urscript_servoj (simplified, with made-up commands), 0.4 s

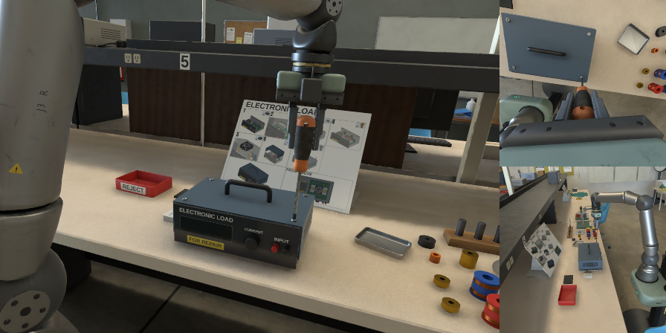R joints 24 8 -17 89 3 83 -55, 389 -284 256, 0 0 -100, 23 -97 0, 32. Torso joints 442. Base. Camera -194 -362 388, 91 28 -30, 31 -95 6
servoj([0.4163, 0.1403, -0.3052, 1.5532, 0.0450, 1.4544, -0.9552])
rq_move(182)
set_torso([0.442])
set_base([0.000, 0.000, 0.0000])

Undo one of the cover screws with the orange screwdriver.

servoj([0.4732, 0.1285, -0.2317, 1.5694, 0.0300, 1.4419, -1.8953])
rq_move(205)
